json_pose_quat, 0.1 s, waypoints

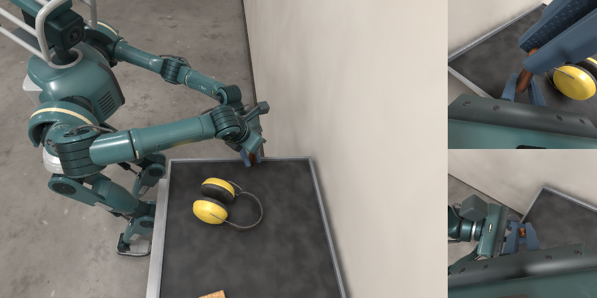R 589 -259 147, 43 40 -81, 67 -74 -1, 15. L 588 -265 63, 32 -76 -57, -92 -40 2, 23. Camera 480 -829 838, 2 62 -78, 100 -3 1
{"right": {"position": [0.589, -0.259, 0.147], "rotation": [0.115, -0.888, -0.340, -0.288], "gripper": 0.015}, "left": {"position": [0.588, -0.265, 0.063], "rotation": [0.260, 0.745, -0.481, 0.383], "gripper": 0.023}}

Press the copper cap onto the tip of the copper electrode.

{"right": {"position": [0.589, -0.259, 0.137], "rotation": [0.115, -0.888, -0.340, -0.286], "gripper": 0.000}, "left": {"position": [0.587, -0.266, 0.067], "rotation": [0.256, 0.741, -0.483, 0.389], "gripper": 0.000}}
